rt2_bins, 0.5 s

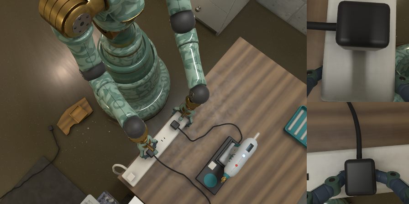R 393 -265 64, 46 -9 -88, -3 -100 8, 19, tips 0 -13 94, 0 17 93. L 394 -99 21, 1 -43 -90, -100 0 0, 54, tips 0 33 96, 0 -32 96. Camera 429 -306 964, -16 20 -97, 75 66 1

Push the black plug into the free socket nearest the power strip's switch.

0 128 131 129 128 128 128 243 128 128 128 128 128 128 128 128 128 128 128 128 136 128 128 128 128 128 128
